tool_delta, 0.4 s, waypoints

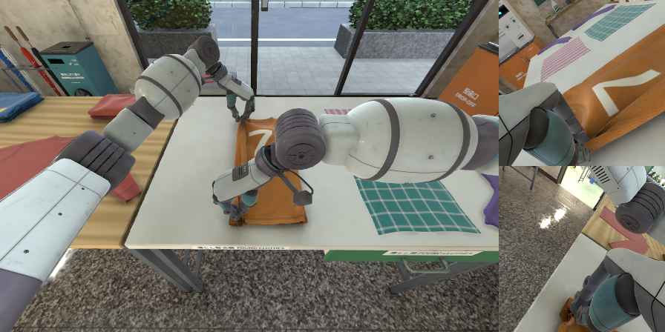R -32 440 241, 0 100 1, -100 0 0, 0, tips 20 51 153, 32 59 154, 6 68 154. L -32 439 652, 0 100 0, -100 0 1, 0, tips 20 -45 154, 25 -65 155, 6 -63 154. Base. Head 0 48. Camera 1275, 0 74 67, 100 0 0

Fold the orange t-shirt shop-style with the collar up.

R500510501500500502548t501471500i498533500m500526500 L499509501502500500552t501523499i505471499m500470501 B500500501 E504499
